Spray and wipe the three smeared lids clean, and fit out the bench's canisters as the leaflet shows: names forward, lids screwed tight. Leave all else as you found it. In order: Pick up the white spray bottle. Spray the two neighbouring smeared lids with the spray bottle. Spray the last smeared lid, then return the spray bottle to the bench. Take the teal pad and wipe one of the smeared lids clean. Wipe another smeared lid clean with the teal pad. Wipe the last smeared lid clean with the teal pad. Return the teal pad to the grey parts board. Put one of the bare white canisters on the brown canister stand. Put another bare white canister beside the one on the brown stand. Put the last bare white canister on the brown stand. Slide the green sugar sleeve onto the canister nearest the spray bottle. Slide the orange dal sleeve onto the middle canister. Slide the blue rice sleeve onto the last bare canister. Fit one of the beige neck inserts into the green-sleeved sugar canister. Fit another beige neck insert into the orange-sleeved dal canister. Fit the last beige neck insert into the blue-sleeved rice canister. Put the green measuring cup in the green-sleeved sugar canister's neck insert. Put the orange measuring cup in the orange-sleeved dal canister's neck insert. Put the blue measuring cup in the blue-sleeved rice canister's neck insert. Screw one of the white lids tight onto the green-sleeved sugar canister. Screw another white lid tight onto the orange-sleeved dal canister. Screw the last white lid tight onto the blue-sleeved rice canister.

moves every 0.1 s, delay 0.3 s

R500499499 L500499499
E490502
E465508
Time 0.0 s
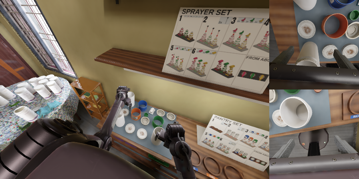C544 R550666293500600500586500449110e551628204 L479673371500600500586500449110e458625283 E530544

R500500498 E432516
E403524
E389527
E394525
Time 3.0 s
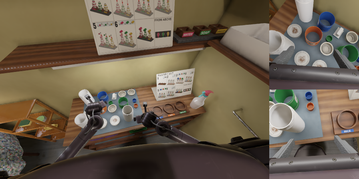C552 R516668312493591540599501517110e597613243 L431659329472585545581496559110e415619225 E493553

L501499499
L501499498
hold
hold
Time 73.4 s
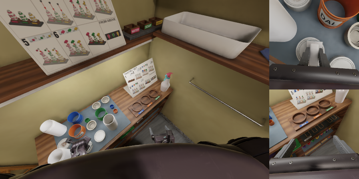C552 R542669293490562578599500512104e615595233 L404704272468594514539500592023e444612188 E493553

L503489494500501500500
L502477500500504501500
L504476509501510501500
L507481516502515502500
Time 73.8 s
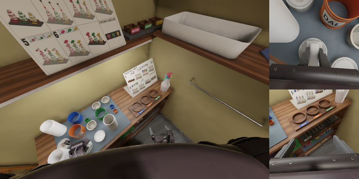C552 R543669293490562578599500512104e616595233 L403704269468594514539500592023e445611186 E493553

L509485521503517503500
L509488523503518503500
L509490524503518502500
L509491525503518502500
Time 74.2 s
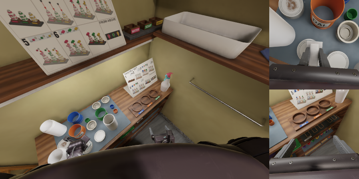C552 R543669293490562578599500512104e616595233 L406694274469593521554499584023e443608183 E493553

L507490526502519503500e482502505
L504489525502518503500e482503506
L499488524502518502500
L493488522501518502500
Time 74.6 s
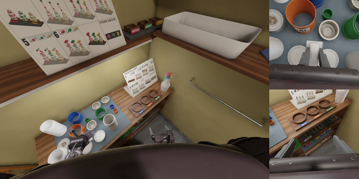C552 R543669293490562578599500512104e616595233 L410690285473590533575499566023e437608183 E493553

L487487517501518503500
L482487510500518503500
L479488504499518503500
L477490499499518504500
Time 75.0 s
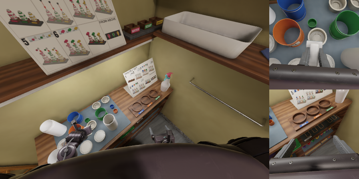C552 R543669293490562577599500512104e616595233 L408684295479589542590501543023e430610186 E493553

L477492496499518504500
L477493493498518503500
L477494492497518503500
L477495490497518503500
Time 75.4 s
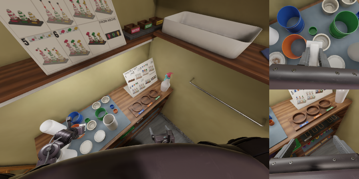C552 R543669293490562577599500512104e616595233 L399680297486588546598507516023e424609188 E493553

L478495489497518502500
L478496488496518502500
L478497487496518502500
L479498487496518501500
